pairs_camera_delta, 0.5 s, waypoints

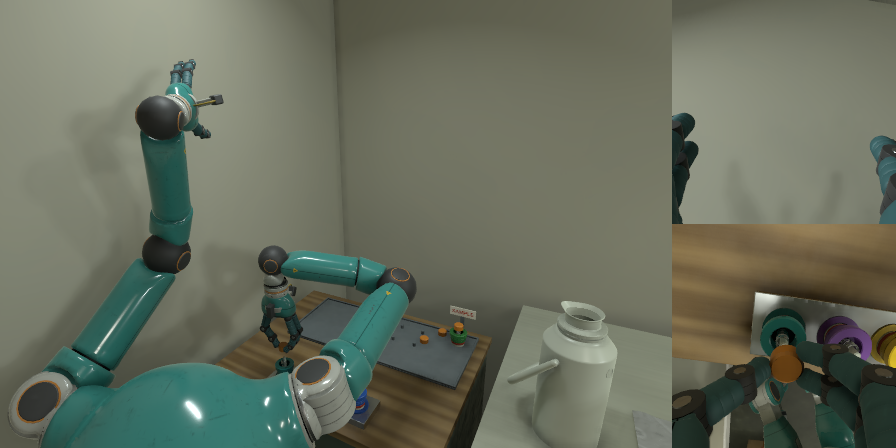R -138 308 1065, 5 94 33, 93 7 -35, 17, tips 0 -17 145, 12 17 146, -12 16 146. L -304 -268 897, -6 -40 92, 16 90 40, 126, tips 0 75 145, 12 -74 147, -12 -74 147. Base. Camera 756, -5 -94 -33

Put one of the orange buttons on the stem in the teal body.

R: position x=-1 y=+17 z=+7 rotation rx=+0.0 ry=-0.3 rz=+0.1 grip=-14 thumb thumb_x=+0 thumb_y=+10 thumb_z=-4 index index_x=+0 index_y=-7 index_z=-2 middle middle_x=+0 middle_y=-7 middle_z=-2 | L: position x=+0 y=+0 z=+0 rotation rx=+0.0 ry=+0.0 rz=-0.3 | base forward=+0 left=+0 turn_left=+0.0
